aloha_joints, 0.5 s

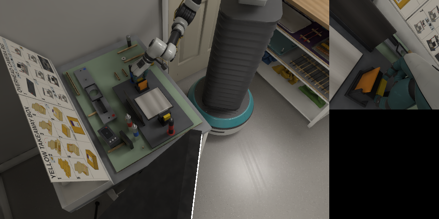R joints 12 29 80 -4 -70 42, 462 -521 890, -10 -13 -99, 71 -70 2, 17, tips 14 24 124, 15 68 125, 6 45 63, -10 43 56, -22 42 51. Torso joints 447. Base. Camera 1259 -207 1948, -51 -12 -85, -21 98 -1
[0.207, 0.498, 1.402, -0.073, -1.215, 0.733, 0.18, 0.014, 0.024, 0.124, 0.015, 0.068, 0.125, 0.006, 0.045, 0.063, -0.010, 0.043, 0.056, -0.022, 0.042, 0.051, 0.447, 0.000, 0.000, 0.000]

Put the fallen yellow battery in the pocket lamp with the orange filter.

[0.206, 0.497, 1.396, -0.075, -1.208, 0.735, 0.03, 0.014, 0.030, 0.123, 0.016, 0.062, 0.124, 0.006, 0.045, 0.063, -0.010, 0.043, 0.056, -0.021, 0.042, 0.051, 0.447, 0.000, 0.000, 0.000]
